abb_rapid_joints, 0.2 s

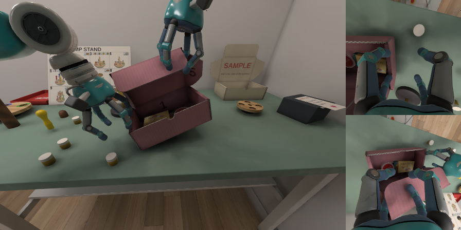R joints 89 32 -67 84 98 -86 13, 469 -26 1067, -2 20 -98, 54 83 16, 36, tips 0 -31 123, 23 0 122, 0 19 119, -33 0 123. L joints 55 45 -54 108 73 -81 35, 436 134 923, 7 -29 -96, -85 48 -21, 81, tips 0 47 123, 43 0 123, 0 -47 123, -46 0 123. Torso joints 485. Base. Head -3 30. Camera 163 -5 1104, 87 -5 -50, -5 -100 0
T_ROB_R: MoveAbsJ [89.3,32.3,-66.7,84.5,97.8,-86.2,12.8], vmax, fine, tool0;
T_ROB_R: g_MoveTo 36.4;
T_ROB_R: Set_thumb [0.0,-31.2,122.7];
T_ROB_R: Set_index [23.1,0.0,121.5];
T_ROB_R: Set_middle [0.0,18.6,119.0];
T_ROB_R: Set_ring [-33.4,0.0,123.4];
T_ROB_L: MoveAbsJ [54.6,45.4,-54.3,107.6,73.4,-80.5,35.2], vmax, fine, tool0;
T_ROB_L: g_MoveTo 80.7;
T_ROB_L: Set_thumb [0.0,46.7,123.0];
T_ROB_L: Set_index [42.5,0.0,122.7];
T_ROB_L: Set_middle [0.0,-47.4,123.2];
T_ROB_L: Set_ring [-45.9,0.0,123.2];
Set_torso [484.8];
Set_base [0.0,0.0,0.0];
Set_head [-3.1,30.0];

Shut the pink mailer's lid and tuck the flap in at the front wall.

T_ROB_R: MoveAbsJ [90.1,29.9,-67.7,81.3,98.0,-87.5,11.6], vmax, fine, tool0;
T_ROB_R: g_MoveTo 56.5;
T_ROB_R: Set_thumb [0.0,-31.3,123.5];
T_ROB_R: Set_index [30.2,0.0,123.3];
T_ROB_R: Set_middle [0.0,39.1,125.1];
T_ROB_R: Set_ring [-37.7,0.0,124.8];
T_ROB_L: MoveAbsJ [55.1,43.7,-56.0,105.8,72.4,-81.3,35.1], vmax, fine, tool0;
T_ROB_L: g_MoveTo 82.2;
T_ROB_L: Set_thumb [0.0,46.6,123.0];
T_ROB_L: Set_index [39.7,0.0,123.6];
T_ROB_L: Set_middle [0.0,-49.1,124.1];
T_ROB_L: Set_ring [-46.8,0.0,123.4];
